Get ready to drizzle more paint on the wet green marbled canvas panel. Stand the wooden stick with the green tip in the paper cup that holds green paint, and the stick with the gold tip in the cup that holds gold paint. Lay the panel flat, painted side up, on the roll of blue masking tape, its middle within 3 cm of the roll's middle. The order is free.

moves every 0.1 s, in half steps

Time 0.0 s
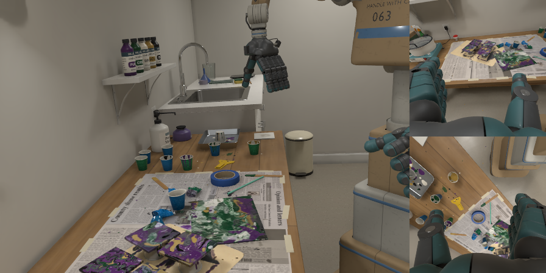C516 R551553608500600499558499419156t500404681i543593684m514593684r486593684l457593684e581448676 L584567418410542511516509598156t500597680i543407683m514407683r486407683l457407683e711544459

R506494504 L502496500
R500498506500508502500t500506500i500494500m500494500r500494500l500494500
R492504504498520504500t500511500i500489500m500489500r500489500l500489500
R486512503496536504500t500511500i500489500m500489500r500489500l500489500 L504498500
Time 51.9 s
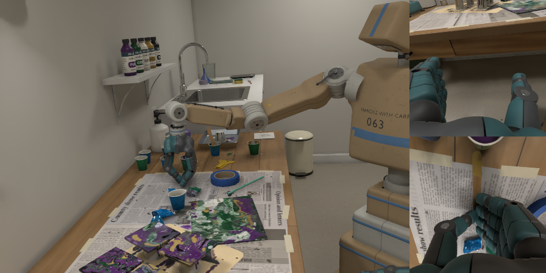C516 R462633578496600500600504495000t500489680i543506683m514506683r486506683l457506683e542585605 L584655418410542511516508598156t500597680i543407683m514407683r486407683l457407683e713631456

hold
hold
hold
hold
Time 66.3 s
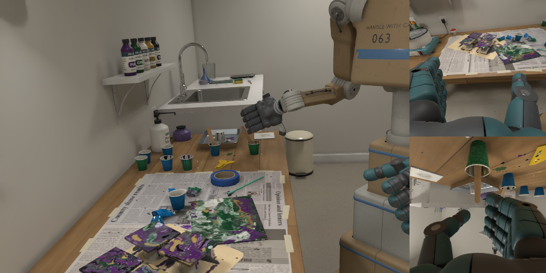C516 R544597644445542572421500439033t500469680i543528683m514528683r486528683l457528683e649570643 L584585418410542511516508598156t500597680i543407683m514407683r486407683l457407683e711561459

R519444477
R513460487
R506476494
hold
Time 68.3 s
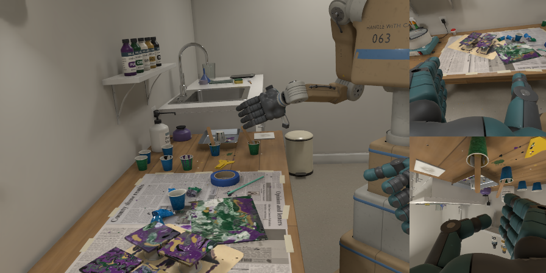C516 R546590641445542572420500440026t500516660i543568684m514568684r486568684l457568684e651571639 L584585418410542511516508598156t500597680i543407683m514407683r486407683l457407683e711561459

R487514485494498500500
R471528469488496499500
R460540454480496501500
R455548444474494501500
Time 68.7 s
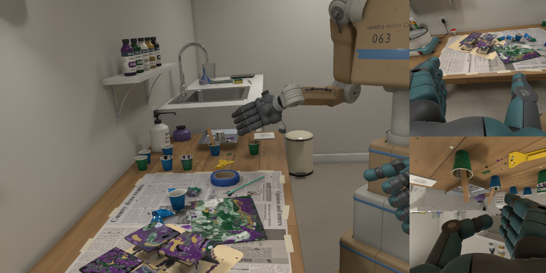C516 R539598633443549566422493438025t500518659i543569684m514569684r486569684l457569684e646573636 L584585418410542511516508598156t500597680i543407683m514407683r486407683l457407683e711561459

R451550436472494499500
R451548432470494499500
R451546428468494499500
R451544424468496497500
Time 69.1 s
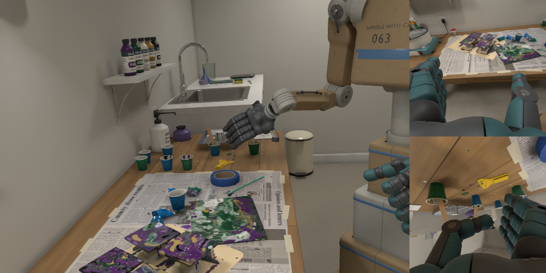C516 R528609617442563552424481438025t500518659i543569684m514569684r486569684l457569684e636575631 L584585418410542511516508598156t500597680i543407683m514407683r486407683l457407683e711561459

R454540420468496497500
R454538418468498499500
R456534418466498496500
R458528414466498496500
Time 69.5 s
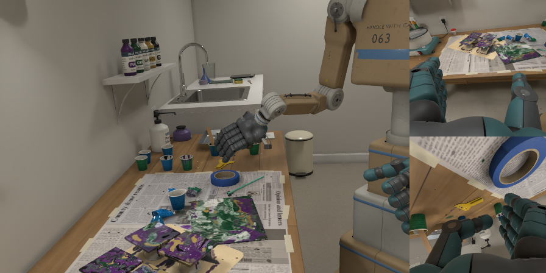C516 R518617600443573537424470443025t500518659i543569684m514569684r486569684l457569684e623575624 L584585418410542511516508598156t500597680i543407683m514407683r486407683l457407683e711561459

R460524412464500496500
R460520408464502494500
R462514408464502494500
R464508406464504492500
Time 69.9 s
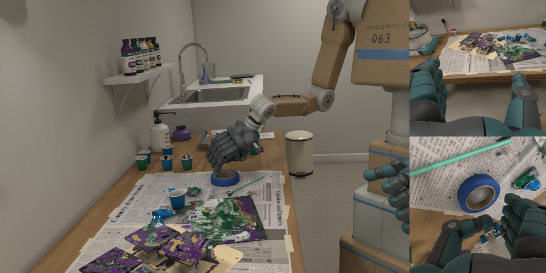C516 R508623577447583516421458455025t500518659i543569684m514569684r486569684l457569684e612574617 L584585418410542511516508598156t500597680i543407683m514407683r486407683l457407683e711561459

R464502406462504492500
R466496406462504492500
R468490404462506490500
R470484405464508490500
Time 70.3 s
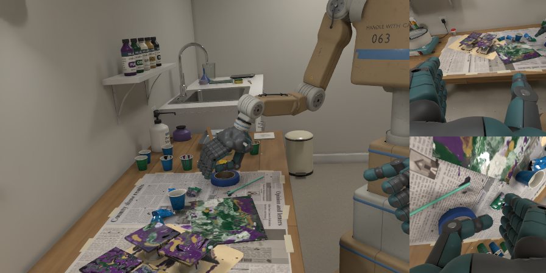C516 R500622555453588495416454471025t500518659i543569684m514569684r486569684l457569684e599571609 L584585418410542511516508598156t500597680i543407683m514407683r486407683l457407683e711561459

R472478405464510490500
R472474405462510488500
R474466407462510488500
R476460409465510486500
